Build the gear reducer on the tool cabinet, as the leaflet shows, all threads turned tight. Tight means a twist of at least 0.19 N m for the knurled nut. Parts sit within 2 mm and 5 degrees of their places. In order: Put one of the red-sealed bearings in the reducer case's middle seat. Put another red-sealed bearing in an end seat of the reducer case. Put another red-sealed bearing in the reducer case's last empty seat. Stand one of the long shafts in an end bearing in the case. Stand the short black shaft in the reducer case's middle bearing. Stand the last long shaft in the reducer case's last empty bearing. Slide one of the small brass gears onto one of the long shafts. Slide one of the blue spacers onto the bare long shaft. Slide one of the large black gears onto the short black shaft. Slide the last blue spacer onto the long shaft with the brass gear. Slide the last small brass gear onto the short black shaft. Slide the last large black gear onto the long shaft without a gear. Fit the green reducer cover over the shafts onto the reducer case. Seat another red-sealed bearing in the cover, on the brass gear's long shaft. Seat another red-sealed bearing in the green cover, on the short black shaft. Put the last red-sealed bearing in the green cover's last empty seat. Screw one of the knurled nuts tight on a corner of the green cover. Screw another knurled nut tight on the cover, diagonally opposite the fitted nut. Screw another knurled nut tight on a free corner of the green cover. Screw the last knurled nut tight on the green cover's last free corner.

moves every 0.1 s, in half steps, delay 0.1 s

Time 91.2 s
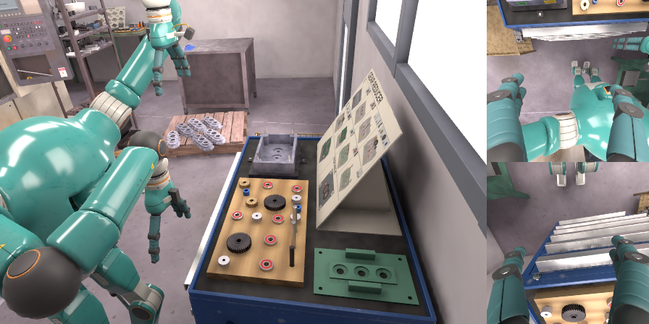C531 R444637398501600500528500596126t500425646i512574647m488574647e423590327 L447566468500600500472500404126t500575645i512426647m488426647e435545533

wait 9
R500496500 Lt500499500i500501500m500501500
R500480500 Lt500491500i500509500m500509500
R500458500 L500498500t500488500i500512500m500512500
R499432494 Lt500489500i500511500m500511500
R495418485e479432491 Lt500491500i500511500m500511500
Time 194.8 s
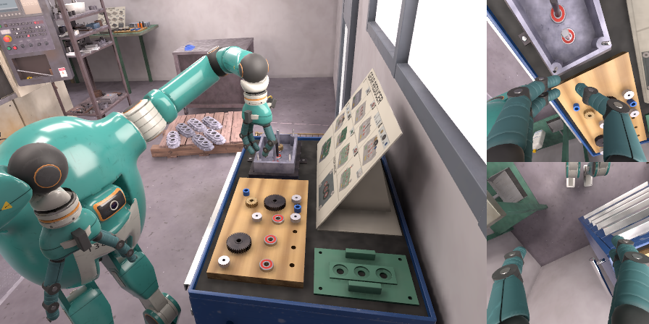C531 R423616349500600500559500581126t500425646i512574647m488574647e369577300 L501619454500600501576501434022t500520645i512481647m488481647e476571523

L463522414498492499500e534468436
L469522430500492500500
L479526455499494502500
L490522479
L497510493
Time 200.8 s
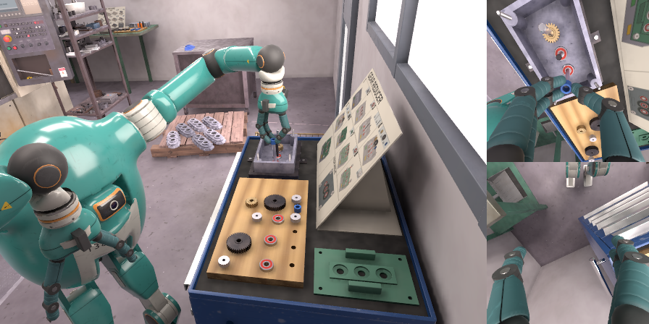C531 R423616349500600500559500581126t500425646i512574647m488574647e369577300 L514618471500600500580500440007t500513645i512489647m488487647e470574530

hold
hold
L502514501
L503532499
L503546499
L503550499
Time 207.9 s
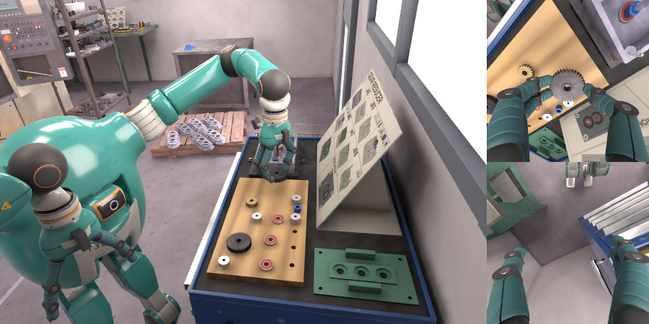C531 R423616349500600500559500581126t500425646i512574647m488574647e369577300 L513622437500600500580500560044t500531645i512470646m488470646e487567505

L518468597500508500500
L518466597501508498500
L519466596503506499500
L518472593502506501500
L517482587500506500500
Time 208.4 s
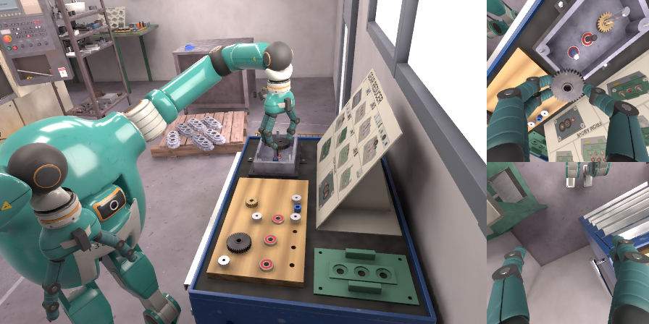C531 R423616349500600500559500581126t500425646i512574647m488574647e369577300 L518613463500600500584500555044t500531645i512470646m488470646e477571522

L512500563500506500500
L506514535
L503512514
hold
L500500500
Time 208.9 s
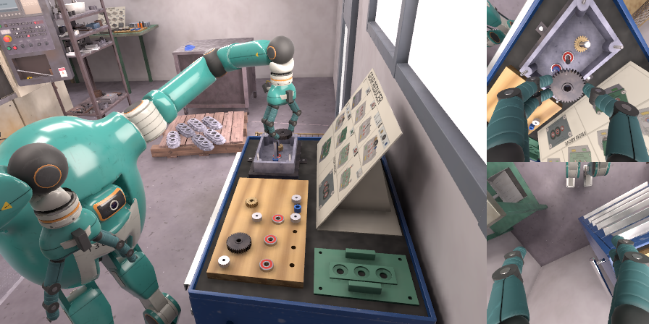C531 R423616349500600500559500581126t500425646i512574647m488574647e369577300 L521614475500600500586500552044t500531645i512470646m488470646e471573529

hold
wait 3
L487510516
L478520531e475518527
L479530532
L486534522
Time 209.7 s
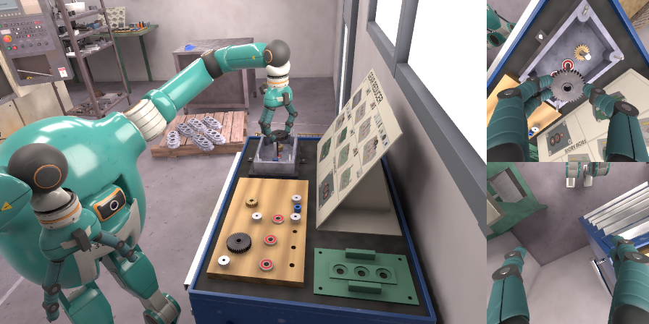C531 R423616349500600500559500581126t500425646i512574647m488574647e369577300 L518617479500600500586500552044t500531645i512470646m488470646e468575532

L492532512
L499520502
L500510500
hold
hold
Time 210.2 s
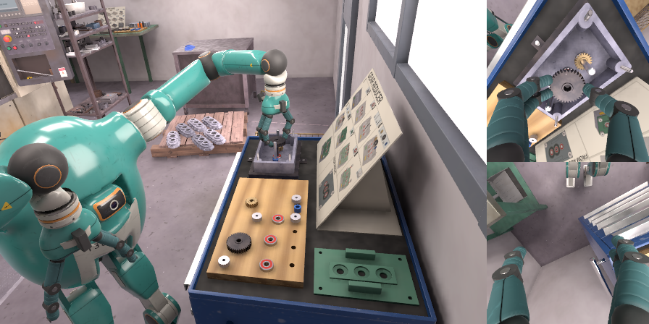C531 R423616349500600500559500581126t500425646i512574647m488574647e369577300 L516623482500600500586500552044t500531645i512470646m488470646e465577535

hold
L500514500
L500530500
L500540500
L500540500
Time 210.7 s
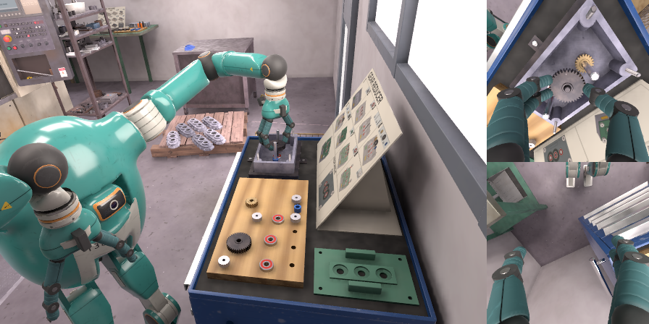C531 R423616349500600500559500581126t500425646i512574647m488574647e369577300 L516628482500600500586500552044t500531645i512470646m488470646e464577535

L500532500
L500520500t500491498i500507499m500506499
L498510499t500497500i500502500m500502500
Lt500501500i500499500m500499500
Lt500502500i500498500m500498500
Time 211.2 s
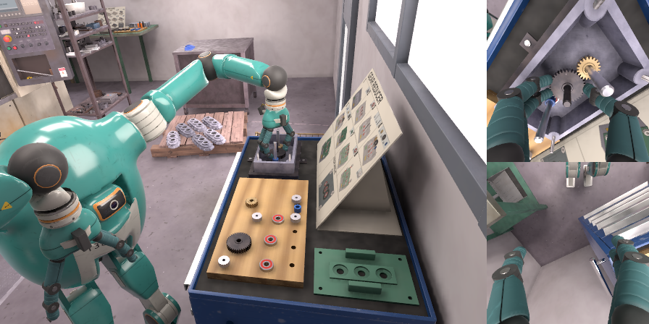C531 R423616349500600500559500581126t500425646i512574647m488574647e369577300 L516634482500600500586500552045t500532645i512469647m488469647e464577536

Lt500502500i500498500m500498500
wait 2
Li500499500
hold
Lm500499500
hold
L502496501
L502478501
L500456500
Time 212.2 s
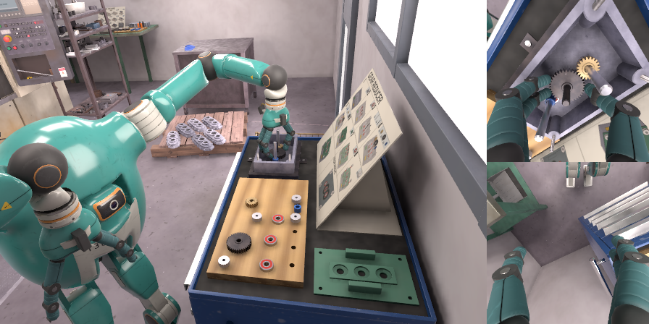C531 R423616349500600500559500581126t500425646i512574647m488574647e369577300 L516633482500600500586500552050t500534646i512467647m488467647e464577536

L498428499t500501500
L499410494500502500500t500496500i500504500m500504500
L504422464502512501500t500488500i500512500m500512500
L508450432502522501500i500512500
L512482408500528500500t500492500i500507500m500508500
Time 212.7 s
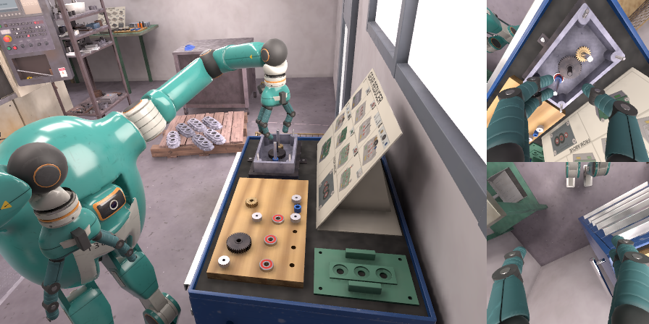C531 R423616349500600500559500581126t500425646i512574647m488574647e369577300 L517614477500600500588500547038t500528646i512473647m488473647e467575533

L511508398500530500500t500496499i500503499m500503499
L512520396500532500500t500497500i500503500m500503500
L511524398500532500500t500497499i500503499
L511526398500532500500t500494498i500505499m500505499e545482427
L510526397498532499500t500499500i500501500m500501500e541482422
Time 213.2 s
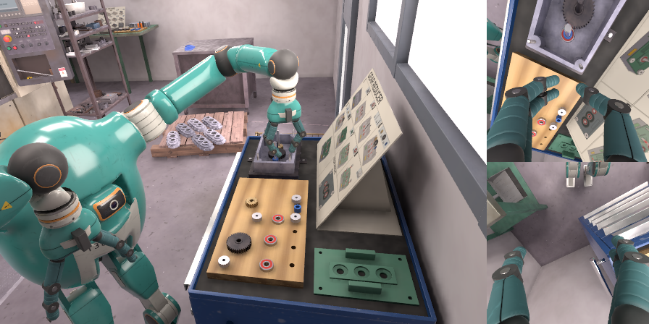C531 R423616349500600500559500581126t500425646i512574647m488574647e369577300 L520617449499600501598500519024t500520645i512480646m488479646e482569515

L512524396498532499500t500496499i500503499m500503499e539486418
L511524398498532499500t500503502i500498501m500499501
L512524401498532499500t500498500i500502500m500502500
L510524407500530500500t500502501i500499501m500499501
L509518427500522500500
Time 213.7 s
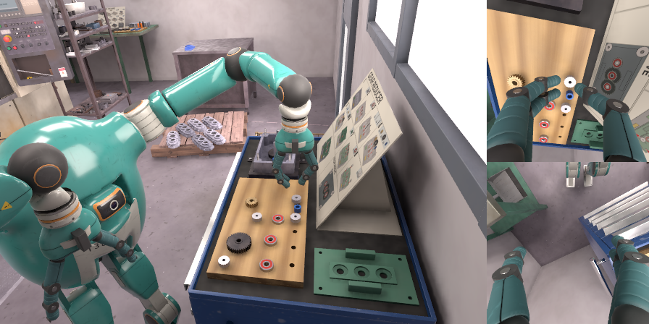C531 R423616349500600500559500581126t500425646i512574647m488574647e369577300 L523624421500600501599500489020t500518645i512482646m488482646e492566492

L505512451498514499500
L502506478498508499500
hold
hold
L500500500
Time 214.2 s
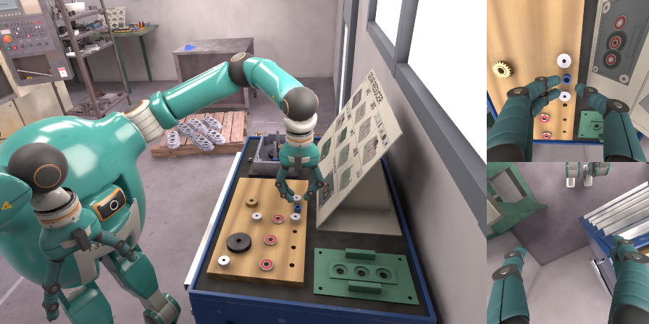C531 R423616349500600500559500581126t500425646i512574647m488574647e369577300 L524627412500600501598500479021t500520645i512481647m488481647e495568482

hold
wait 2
L500518500
L501536498
L501540498
L501532498
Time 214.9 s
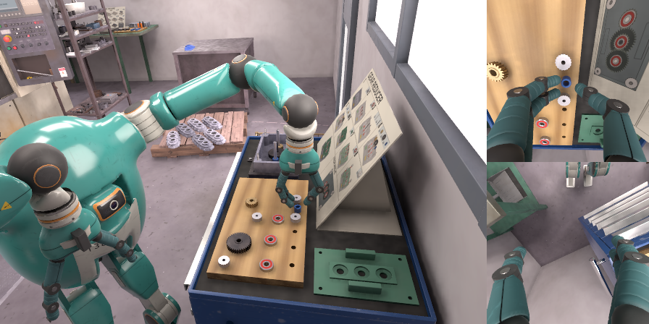C531 R423616349500600500559500581126t500425646i512574647m488574647e369577300 L524632412500600501598500479021t500520645i512481647m488481647e495569482

L500518500
hold
L500500500
Lt500496500i500504500m500505500
Lt500495500i500505500
Li500505500m500506500
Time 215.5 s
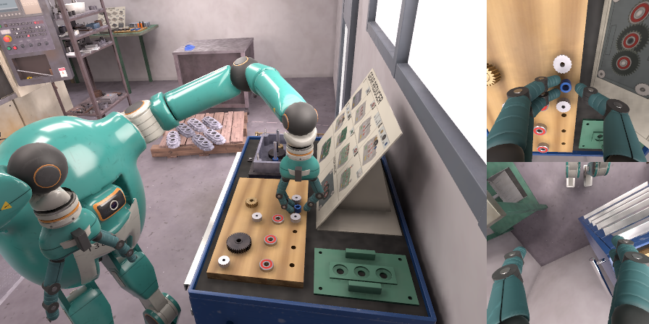C531 R423616349500600500559500581126t500425646i512574647m488574647e369577300 L524635412500600500598500479020t500519645i512481647m488481647e496571481

Lt500495500i500505500m500506500
Lt500495500i500505500m500506500
Lt500501500i500502500m500506500
Lt500498499i500502499m500502499
Lt500494497i500505498m500503498
